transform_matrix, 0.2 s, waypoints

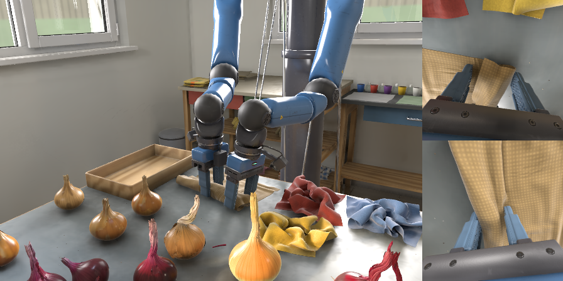R 542 32 17, 0 1 -100, -99 13 0, 39. L 554 128 19, 7 -15 -99, 99 -11 9, 66. Base. Camera 1262 589 452, -75 -58 -31, -60 80 -3
right matrix: -0.130 -0.992 0.002 0.542 -0.992 0.130 0.005 0.032 -0.005 -0.001 -1.000 0.017; gripper: 0.039
left matrix: 0.122 0.990 0.071 0.554 0.983 -0.110 -0.147 0.128 -0.138 0.088 -0.987 0.019; gripper: 0.066
base: 0.000 0.000 0.000

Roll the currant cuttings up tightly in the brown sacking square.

right matrix: -0.139 -0.990 0.001 0.543 -0.990 0.139 0.005 0.032 -0.005 0.000 -1.000 0.017
left matrix: 0.120 0.990 0.075 0.555 0.983 -0.108 -0.149 0.128 -0.140 0.092 -0.986 0.014; gripper: 0.060
base: 0.000 -0.001 -0.001
